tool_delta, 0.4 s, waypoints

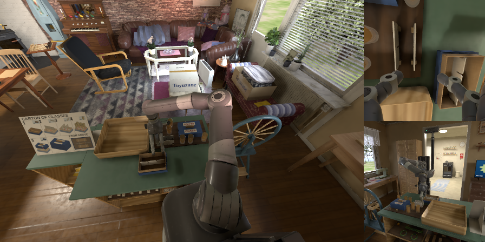R -164 797 516, 7 98 -17, 13 -18 -98, 68, tips 0 -55 176, 30 122 160, 0 36 178, -30 125 157. Base. Camera 914, 0 75 66, 100 0 0

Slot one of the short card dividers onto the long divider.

R518468491499502500466t500518500i500503497m500484500r500500501 B500500500
